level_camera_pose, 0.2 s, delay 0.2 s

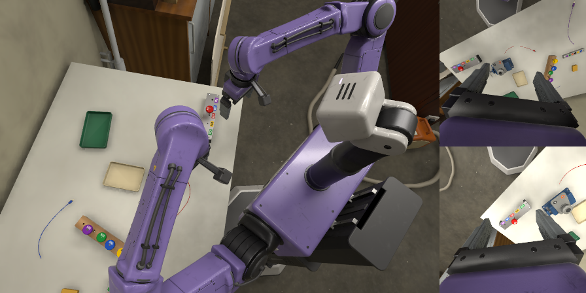R 98 681 421, 0 100 0, -67 0 -74, 94. L -35 597 178, 0 100 0, -67 0 -74, 94. Base. Camera 949, 7 92 38, 100 -7 0
R524670355500600500433500426094 L491649294500600500433500426094 B500500500

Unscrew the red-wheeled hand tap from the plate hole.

B500500448
